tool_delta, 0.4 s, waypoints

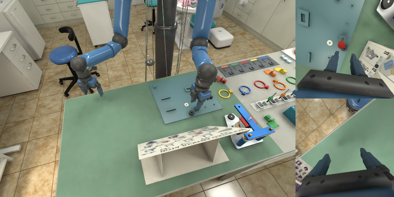R -367 675 586, 0 100 0, 99 0 -15, 94. L 237 647 466, 0 100 -1, 38 -1 -92, 37. Base. Camera 761, -3 79 62, 100 4 0

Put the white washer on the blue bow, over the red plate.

R500501499500500500500 L504432564501500535500 B500500500
